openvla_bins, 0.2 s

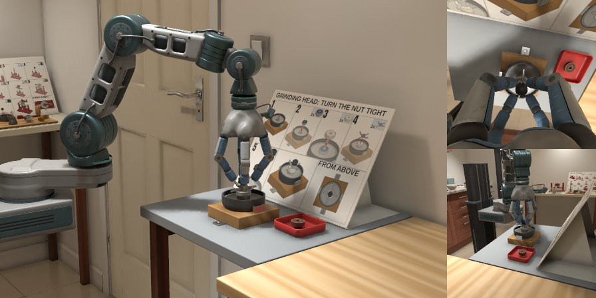R 48 60 1586, 0 98 22, 3 22 -97, 34, tips 0 -27 157, 27 0 157, 0 26 157, -26 0 157. Base. Camera 523, 0 -97 -22

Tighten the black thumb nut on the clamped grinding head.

128 128 128 128 47 109 55 128 128 128 128 128 128 128 128 128 128 128 128 128 128 128
